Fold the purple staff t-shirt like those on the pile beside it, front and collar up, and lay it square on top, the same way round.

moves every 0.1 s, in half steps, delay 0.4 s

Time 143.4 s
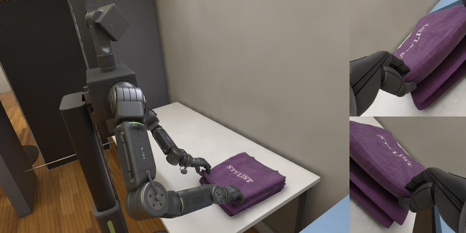C524 R543682428521596517576473559010t514529604i518552606m503551605r490550602l476551592e468608364 L519682475526596507406527477012t513472604i518447605m503447605r490447603l477446592e449621530

R482498492t501499500i500502500m500502500r500503500l500503500 L482498492500500506500t500501500i500498500m500498500r500498500l500498500
R479496492494500505500t501494500i500507500m500507500r500507500l500507500 L479498492498500507500t500505500i500494500m500494500r500494500l500494500
R479496492495500504500 L478496490498500507500i500496500
R476496491495500504500 L478496490
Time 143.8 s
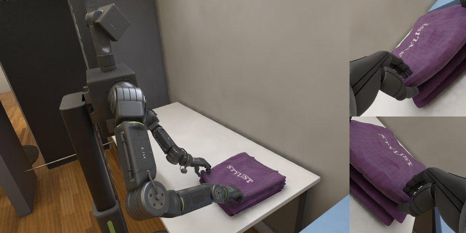C524 R542681428519597515576476560024t512520604i518557605m503557605r490557603l477559592e469607363 L518681475523597506406524476027t513481605i518441605m503442605r489441603l477440592e449621530

R478496490497500505500t500498500 L478494490498500504500
R475492490 L478492490498500504500e485508495
R478490490498500504500 L478490490500500506500e481510493
R478488490497500503500 L479490492500500506500e476512491
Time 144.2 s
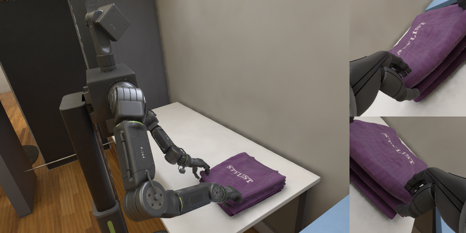C524 R539681426516598513577480560036t513515604i518564605m503564605r490564603l477566592e468605362 L515681473519598505405520476037t513485605i518436605m503436606r489435603l476434592e448622530

R481486493497500503500 L482488492e478510493
R485484495497500503500 L485486495e479510494
R488484495 L488484495498500501500e479508494
R490482495 L489482496e479508494
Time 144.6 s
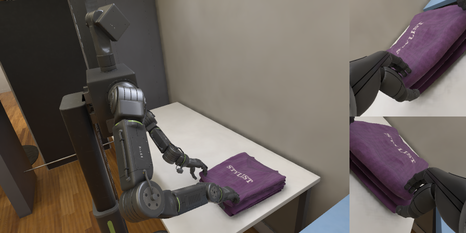C524 R535680424514598511578482561038t513514604i518565605m503565605r490565603l477566592e467603360 L511680471517599504404517476038t513486605i518435605m503435606r489435603l476433592e446623529

R492480497498500501500t500497500i500503500m500503500r500503500l500503500 L490480498498500501500t500502500i500498500m500498500r500498500l500498500e481506493
R490476498e495488491 L492476499t500503500i500497500m500497500r500497500l500497500e482506495
R492474499498500501500m500502500e496488490 L492476499500500503500t500502500i500498500m500499500r500499500l500499500e483506493
R493472498t500496500i500504500m500504500r500504500l500503500e498486489 L494474500t500505500i500496500m500496500r500496500l501496500e485506492
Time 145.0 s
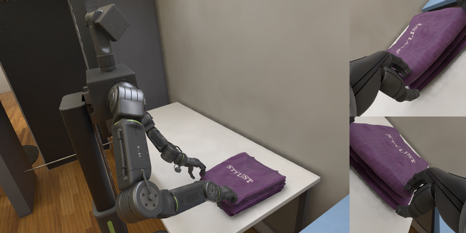C524 R533678423512599510578484561038t513514604i518565605m503565605r490565603l477566592e465601358 L509678470515599504404516476038t513486605i518435605m503435606r489435603l476433592e442625528

R496468498498500501500t500497500i500502500m500502500r500502500e504482486 L495468504t500502500i500498500m500498500r500498500l500498500e482508495
R502452496t500495500i500505500m500505500r500505500l500505500e511468479 L504448529500500503500t500506500i500494500m500494500r500494499l501497500e469508504
R506432492497500503500t500498500i500502500m500502500r500502500l500502500e520452472 L510428557498500504500t500502500i500498500m500498500r500498499l500498500e457508511
R512418489t500494500i500506500m500506500r500506500l500504499e529436466 L518416580498500504500t500506500i500494500m500494500r500494500l501496499e456506520
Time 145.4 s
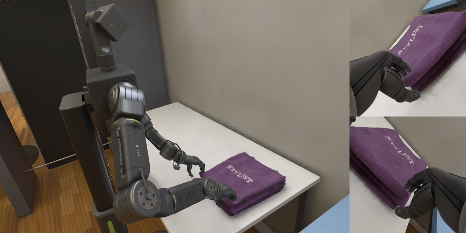C524 R532674422511599509578485561045t513511604i518568605m503568605r490569603l477570592e465599355 L508674469514599504404514476044t512489605i518432605m503432606r489432603l477430592e439626527

R516412488497500505500t500498500i500502500m500502500r500502500l500502500e538430467 L521414588498500504500t500503500i500498500m500498500r500498500l500498500e458506510
R519414488t500493500i500506500m500506500r500506499l500506498e542426471 L525424589500502506500t500507500i500494500m500494500r500494500l500494498e467506502
R523416490498500504500t500497500i500502500m500502500r500502499l500502499 L528434587500504506500t500503500i500497500m500497500r500497500l499496499e476506497
R526420490497500503500t500493500i500506500m500506500r500506500l500505498 L530446583500516506500t500506500i500494500m500494500r500494500l500494498e494496521
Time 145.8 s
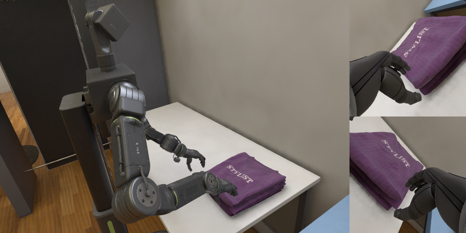C524 R533664421510599508578487561054t512507605i518573605m503573605r489573603l477574592e467592351 L509664476511599502404512476053t512493605i518428606m503428606r489427602l477426592e433627528

R529424491497500503500t500497500i500502500m500503500r500503500l500503499 L532454579501528504500t500503500l500497499
R532426494495498504500t500494500i500506500m500507500r500507500l500507497 L533460577501538504500t500506500i500494500m500494500r500494500l500495498
R536428495494498505500t500498500i500503500m500503500r500503500l500503499 L535466576502542506500i500497500r500497500
R543432500495496507500t500494500i500506500m500506500r500506500l500505497 L536468572501542507500t500506499i500495499m500494499r500494500l500495498
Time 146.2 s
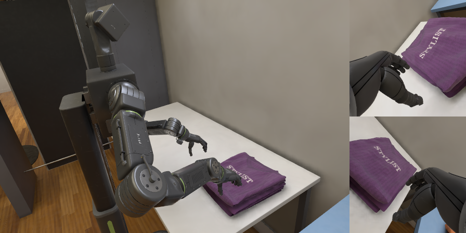C524 R536653419508599507578489561063t512502605i518577605m503577605r489577602l477577591e472583348 L513654488508600502403508478063t512499605i518423606m503423606r489422602l477421590e429628529

R548436503495496507500t500497500i500503500m500503500r500503500l500502499 L537472566500542506500r500496500
R552442505495496507500t500494499i500505499m500506500r500506500l500505497 L536478559500538506500t501505499i500495499m500495500r500494500l500496498
R552446505494496505500 L535484555500536506500
R546454504495498504500l500502499e558422529 L530488546498530504500
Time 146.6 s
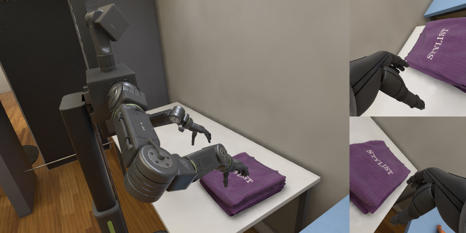C524 R542641418506600504578493562074t512496605i518583605m503583605r489584602l477583588e480570346 L519648501505600501400505498076t512505605i518417606m503416606r489416602l477417588e431625539

R541462504497498503500 L524490540500526503500
R528472505 L517494528498518501500
R518480503498500501500 L512496519501512502500
R508488501498500501500
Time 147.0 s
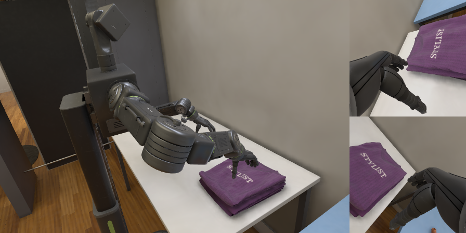C524 R550632418501600502577498564081t512490603i518589604m503589605r489590602l477586587e491555348 L525644510502600501402501520081t513510603i518411604m503411605r489410602l477412586e437618550

R503494500 L501498504500504500500
hold
hold
hold
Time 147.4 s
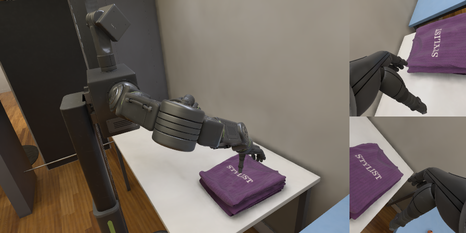C524 R556627419500600501577500564081t512490603i518589604m503589605r489590602l477588586e498546353 L529644515500600500405500530081t513511603i518411604m503411605r489409602l477412586e441614555

L497500503
R497508500e501510502 L497508503e501508502
R497524500e501526502 L496526501e501524502
R497544500e501544502 L497544500e500542500
R496560501e505552503 L497560500e500554497
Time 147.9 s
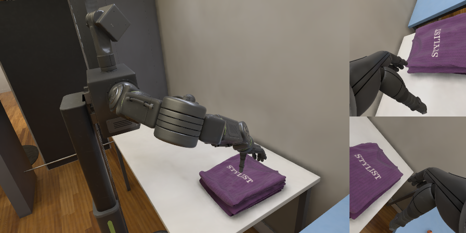C524 R556627419500600500577500564081t512490603i518589604m503589605r489590602l477588586e498545353 L529644515500600500405500531081t513511603i518411604m503411605r489409602l477412586e441614555

R496566501e507556505 L498566501e500558497
R496564501e507556505 L498564501e499558498
R496556501e504554502 L497558503e502556499
R497542503e499552498 L496544501e504552502
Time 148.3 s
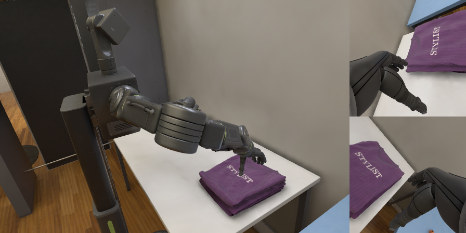C524 R556632419500600500577500564081t512490603i518589604m503589605r489590602l477588586e498548353 L529648515500600500405500531081t513511603i518411604m503411605r489409602l477412586e441617555

Re496538498 L496526501e504538502
hold
R497500500
hold
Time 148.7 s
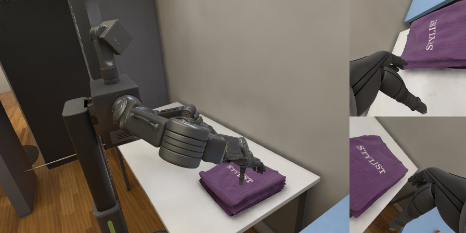C524 R556643419500600500577500564081t512490603i518589604m503589605r489590602l477588586e499558353 L529659515500600500405500531081t513511603i518411604m503411605r489409602l477412586e440627555

hold
hold
L503500503500496500500
L507500505500492500500
L514502509500484500500
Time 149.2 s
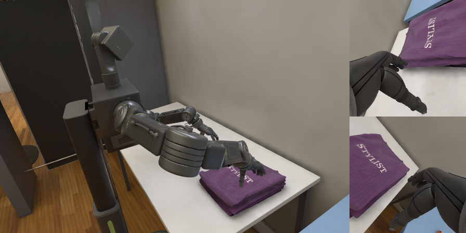C524 R556645419500600500577500564081t512490603i518589604m503589605r489590602l477588586e498563353 L529661515500600500405500531081t513511603i518411604m503411605r489409602l477412586e441631555

L521504511500478500500
L529508515500470500500
L536512516500464500500
L539520517500462500500
L539526514500460500500
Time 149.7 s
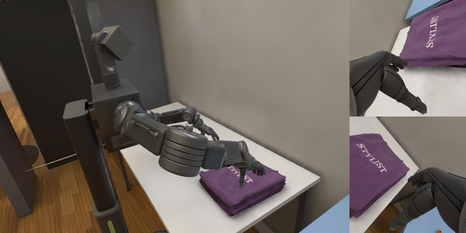C524 R556645419500600500577500564081t512490603i518589604m503589605r489590602l477588586e498563353 L530661516500600500404500528081t513511603i518411604m503411605r489409602l477412586e441632554

L537532512502460499500
L539536511502460499500
L539540508502460499500
L539544508500458500500e535500461
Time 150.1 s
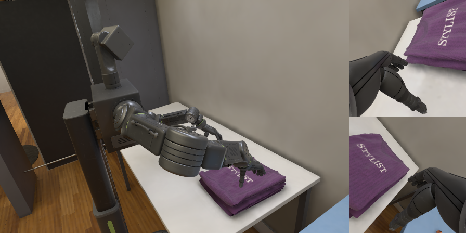C524 R556645419500600500577500564081t512490603i518589604m503589605r489590602l477588586e498563353 L536664518499600500400499507081t513511603i518411604m503411605r489409602l477412586e445633548

L541548507500458497500e540492467
L539550505500460497500e542490466
L537552502502462499500
L536554498502466499500
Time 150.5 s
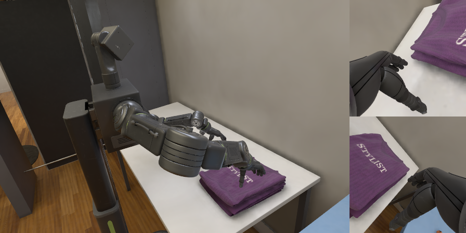C524 R556645419500600500577500564081t512490603i518589604m503589605r489590602l477588586e498563353 L542669520499600500401499487081t513511603i518411604m503411605r489409602l477412586e449635543

L532558494502470499500
L527558492500474500500
L519548491500482500500
L512534492499488498500
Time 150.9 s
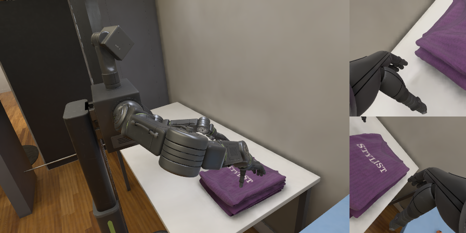C524 R556645419500600500577500564081t512490603i518589604m503589605r489590602l477588586e498563353 L549677521500600500406499465081t513511603i518411604m503411605r489409602l477412586e455634537

L505518496
R496498501
L498500501502498499500
hold
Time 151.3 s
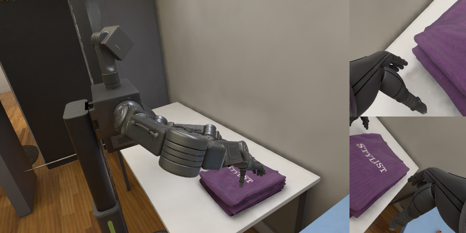C524 R556645419500600500577500564081t512490603i518589604m503589605r489590602l477588586e498563353 L554686519499600500413499451081t513511603i518411604m503411605r489409602l477412586e461632528

hold
L497498500500500500500
hold
L499500498
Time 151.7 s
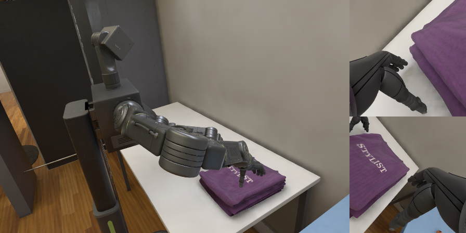C524 R556645419500600500577500564081t512490603i518589604m503589605r489590602l477588586e498563353 L555689519500600500414500448081t513511603i518411604m503411605r489409602l477412586e462632527

L502500496
L503500492
L505498488
L507498486e514490495
L508498485500502500500e517486498
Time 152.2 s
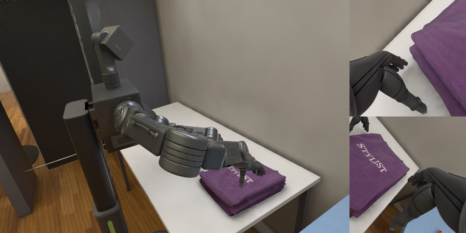C524 R556645419500600500577500564081t512490603i518589604m503589605r489590602l477588586e498563353 L555689519500600500415500448081t513511603i518411604m503411605r489409602l477412586e463631526

L507498486e518486500
L505498485e519486497
L505498485e517486495
L507500483e519484494
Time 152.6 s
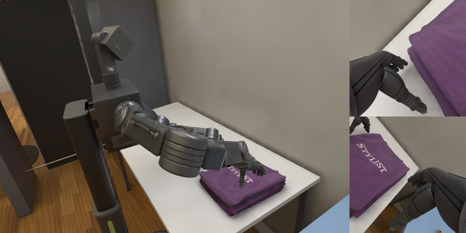C524 R556645419500600500577500564081t512490603i518589604m503589605r489590602l477588586e498563353 L556689517500600500415500448081t513511603i518411604m503411605r489409602l477412586e464631525

L508498485e519484494
L507498486e519484494
L507498486e517484493
L507498486e516484491
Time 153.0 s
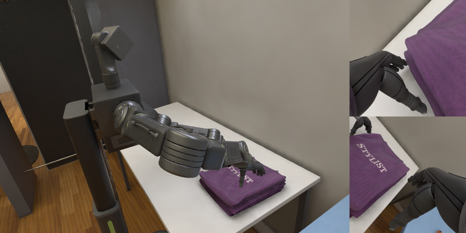C524 R556645419500600500577500564081t512490603i518589604m503589605r489590602l477588586e498563353 L558689514500600500414500449081t513511603i518411604m503411605r489409602l477412586e466629525

L507500486499502498500e516484491
L505500488e515484492
L504498489e515486492
L502498493e514488495
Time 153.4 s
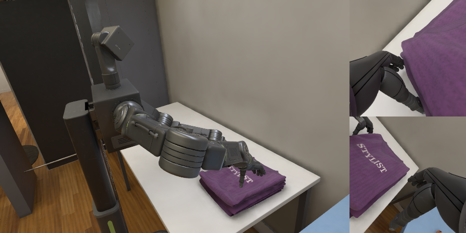C524 R556645419500600500577500564081t512490603i518589604m503589605r489590602l477588586e498563353 L559689512500600500414500449081t513511603i518411604m503411605r489409602l477412586e469626524

L500498494e511488498
Le510490499
hold
hold
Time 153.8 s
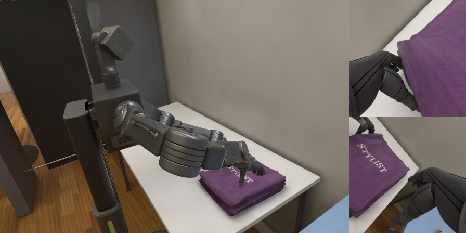C524 R556645419500600500577500564081t512490603i518589604m503589605r489590602l477588586e498563353 L561689510500600500414500449081t513511603i518411604m503411605r489409602l477412586e471624523

hold
hold
hold
L494498505
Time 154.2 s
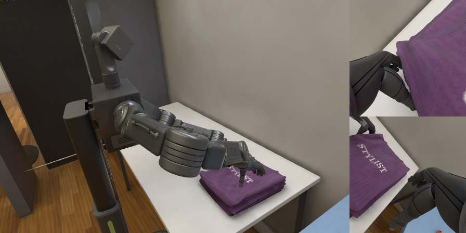C524 R556645419500600500577500564081t512490603i518589604m503589605r489590602l477588586e498563353 L561689509500600500414500449081t513511603i518411604m503411605r489409602l477412586e472623523

L491498511
L486498520e497500530
L480496528
L474494537500502500500
L468490539500506500500
L464480537500514500500
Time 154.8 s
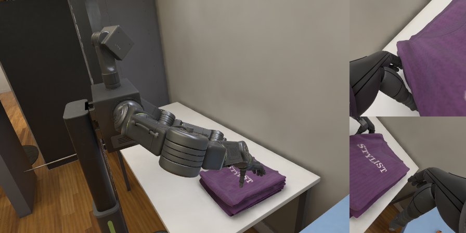C524 R556645419500600500577500564081t512490603i518589604m503589605r489590602l477588586e498563353 L561689510500600500414500449081t513511603i518411604m503411605r489409602l477412586e472623524

L458466534500520500500
L452446527500526500500
L448432519500530500500
L447428512500532500500e462484581
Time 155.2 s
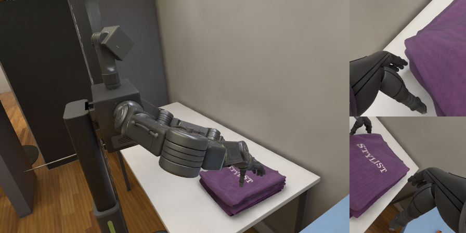C524 R556645419500600500577500564081t512490603i518589604m503589605r489590602l477588586e498563353 L557689515500600500413500451081t513511603i518411604m503411605r489409602l477412586e469624532

L451430505498534501500
L456436501498534501500
L458442497500534503500
L462444496501534502500
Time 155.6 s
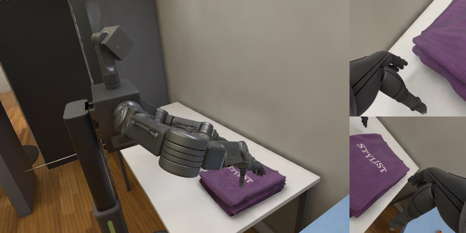C524 R556645419500600500577500564081t512490603i518589604m503589605r489590602l477588586e498563353 L550680519501600500407501464081t513511603i518411604m503411605r489409602l477412586e461626545

L463446495500534500500
L463448495500534500500
L465452494498532501500
L466456492498532501500
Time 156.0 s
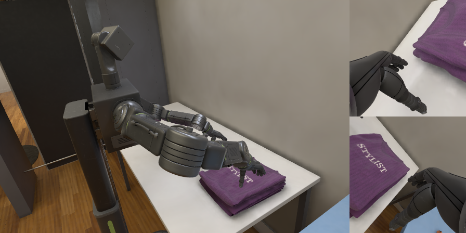C524 R556645419500600500577500564081t512490603i518589604m503589605r489590602l477588586e498563353 L543670519500600500402500482081t513511603i518411604m503411605r489409602l477412586e456622556

L469458492498530501500
L472464493500528500500
L475468493500524500500
L479474492500520500500
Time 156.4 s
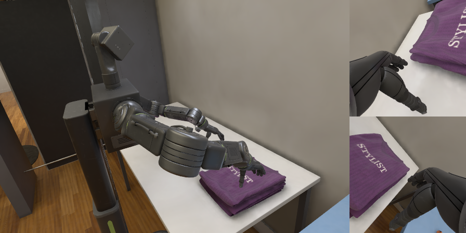C524 R556645419500600500577500564081t512490603i518589604m503589605r489590602l477588586e498563353 L537662518500600500400500501081t513511603i518411604m503411605r489409602l477412586e453619563

L482478495498518501500
L486484496
L490490498500510500500
hold
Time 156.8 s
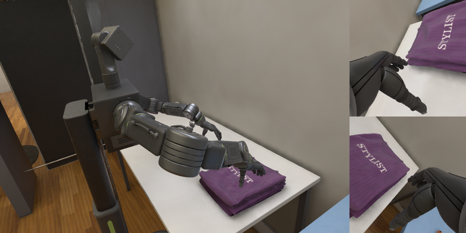C524 R556645419500600500577500564081t512490603i518589604m503589605r489590602l477588586e498563353 L533656517500600500402500517081t513511603i518411604m503411605r489409602l477412586e450615568

hold
hold
hold
hold
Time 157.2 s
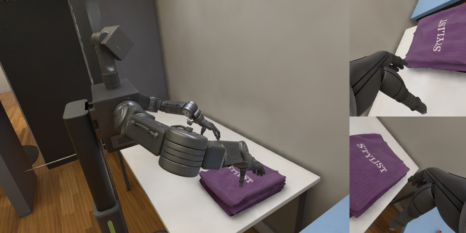C524 R556645419500600500577500564081t512490603i518589604m503589605r489590602l477588586e498563353 L531654516500600500403500523081t513511603i518411604m503411605r489409602l477412586e450613569

hold
hold
hold
hold
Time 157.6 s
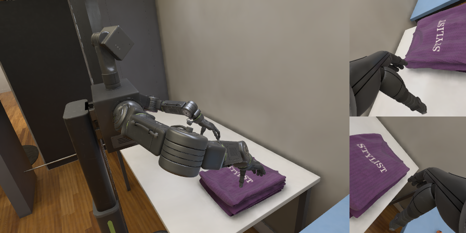C524 R556645419500600500577500564081t512490603i518589604m503589605r489590602l477588586e498563353 L531654516500600500403500524081t513511603i518411604m503411605r489409602l477412586e450613569

hold
hold
hold
hold
